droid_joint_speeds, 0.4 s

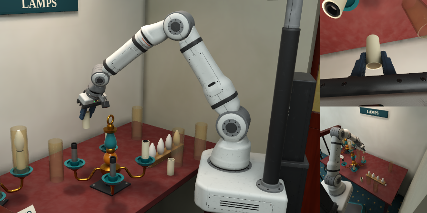R joints 7 28 102 -29 27 50, 672 -121 252, 39 -26 -88, 55 84 -1, 30. Torso joints 517. Camera 92 1384 809, 16 -94 -30, -98 -18 4

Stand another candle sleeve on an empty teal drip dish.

[-0.41, -0.13, 0.04, -0.09, 0.22, 0.36, 0.77, 0.000]
